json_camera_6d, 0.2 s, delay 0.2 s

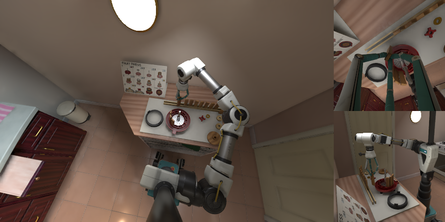R 103 -101 881, 0 43 90, 31 86 -41, 6, tips 0 -14 199, 5 6 197, -4 6 197. Base. Camera 948, 0 -44 -90
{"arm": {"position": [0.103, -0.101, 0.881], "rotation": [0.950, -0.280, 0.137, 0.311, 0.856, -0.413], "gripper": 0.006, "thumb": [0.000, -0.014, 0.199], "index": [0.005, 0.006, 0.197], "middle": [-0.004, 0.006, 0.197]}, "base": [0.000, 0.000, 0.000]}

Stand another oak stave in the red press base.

{"arm": {"position": [0.075, -0.062, 0.865], "rotation": [0.806, -0.531, 0.260, 0.591, 0.730, -0.343], "gripper": 0.000, "thumb": [0.000, 0.003, 0.192], "index": [-0.007, -0.004, 0.190], "middle": [0.008, -0.004, 0.190]}, "base": [0.000, 0.000, 0.000]}
